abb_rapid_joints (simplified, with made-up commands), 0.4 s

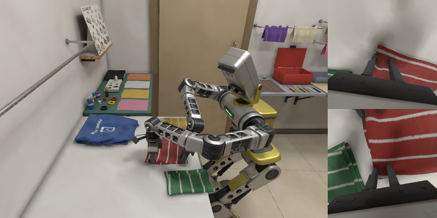R joints 112 -14 -106 81 100 -76 100, 391 139 796, 24 -3 -97, -13 -99 0, 26. L joints 98 22 -97 70 99 -88 40, 541 115 794, 0 -2 -100, -13 -99 2, 35. Torso joints 216. Base. Camera 632 927 1526, -15 -87 -48, -99 16 2
T_ROB_R: MoveAbsJ [111.5,-13.6,-105.5,81.4,100.3,-76.0,99.9], v10, fine, tool0;
T_ROB_R: g_MoveTo 26.0;
T_ROB_L: MoveAbsJ [97.6,22.3,-96.8,69.9,98.8,-87.9,39.8], v10, fine, tool0;
T_ROB_L: g_MoveTo 35.2;
Set_torso [216.3];
Set_base [0.0,0.0,0.0];

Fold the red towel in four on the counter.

T_ROB_R: MoveAbsJ [111.4,-12.8,-105.8,82.6,100.0,-75.4,100.3], v20, fine, tool0;
T_ROB_R: g_MoveTo 20.4;
T_ROB_L: MoveAbsJ [97.2,21.6,-96.8,69.8,98.6,-87.6,39.9], v20, fine, tool0;
T_ROB_L: g_MoveTo 27.2;
Set_base [0.1,0.0,0.0];
